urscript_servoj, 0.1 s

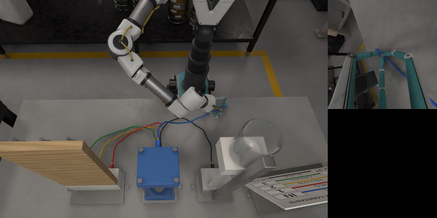R joints 75 34 -108 88 -56 48 -85, 417 80 792, -31 60 -74, 34 -66 -67, 10, tips 0 -17 200, 8 3 198, -8 3 198. Torso joints 355. Base. Camera 980 -196 1738, -50 -2 -87, -4 100 0
servoj([1.3088, 0.5862, -1.8850, 1.5420, -0.9860, 0.8363, -1.4901])
rq_move(240)
set_thumb([0.000, -0.017, 0.200])
set_index([0.008, 0.003, 0.198])
set_middle([-0.008, 0.003, 0.198])
set_torso([0.355])
set_base([0.000, 0.000, 0.0000])

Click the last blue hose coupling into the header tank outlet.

servoj([1.3094, 0.5864, -1.8854, 1.5434, -0.9871, 0.8352, -1.4888])
set_thumb([0.000, -0.016, 0.199])
set_index([-0.008, -0.003, 0.192])
set_middle([0.008, -0.003, 0.192])
set_base([0.000, 0.000, -0.0002])
